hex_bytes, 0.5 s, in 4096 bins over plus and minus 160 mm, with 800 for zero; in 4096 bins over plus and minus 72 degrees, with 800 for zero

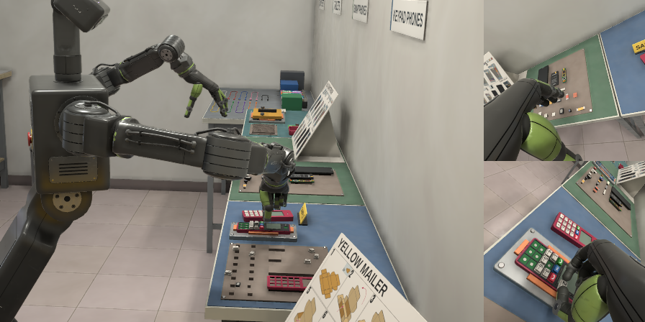R 79 577 1652, 0 100 0, -2 0 100, 3, tips 18 34 106, 18 58 108, 7 45 65, -10 42 58, -22 41 52. L -101 360 2013, 0 100 0, -95 0 -31, 96, tips 15 12 123, 21 -106 124, 4 -106 125, -13 -107 122, -28 -104 102. Base. Camera 1505, 1 24 97, 100 -3 0

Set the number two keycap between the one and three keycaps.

8F295C8CA80A7FB88BFFF8008008008008008008008008008008008008008008007FB7FE802800800800000800800800800800800800800800800800800800800800800800800
